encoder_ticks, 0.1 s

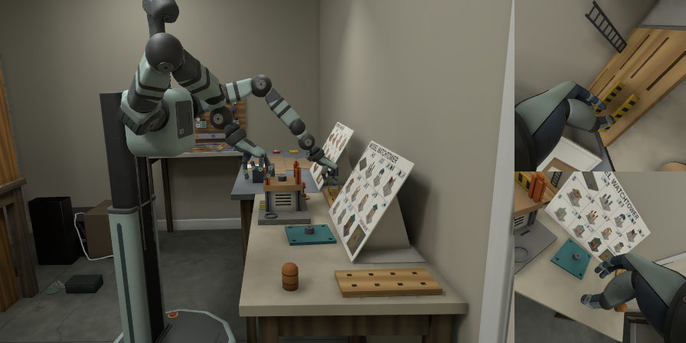R joints 136 41 47 140 59 22 0, 422 -186 1003, -1 1 -100, 100 0 -1, 44, tips 13 11 105, 20 68 106, 5 68 105, -8 34 56. L joints 110 14 4 77 6 5 -7, 633 299 859, 0 0 -100, -99 -17 0, 7, tips 13 -25 105, 13 -53 106, 5 -37 62, -8 -34 55. Torso joints 764. Base. Camera 663 -1297 1267, -20 95 -22, 98 20 -4
3597,2514,2585,3641,2719,2296,2054,44,13,11,105,20,68,106,5,68,105,-8,34,56,3302,2211,2093,2929,2112,2103,1973,7,13,-25,105,13,-53,106,5,-37,62,-8,-34,55,764,0,0,2048

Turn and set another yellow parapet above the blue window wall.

3597,2514,2585,3640,2719,2296,2053,45,13,11,105,20,68,106,5,68,105,-8,34,55,3287,2208,2096,2919,2112,2107,1975,7,13,-25,105,13,-54,106,5,-37,62,-8,-34,55,764,0,0,2048
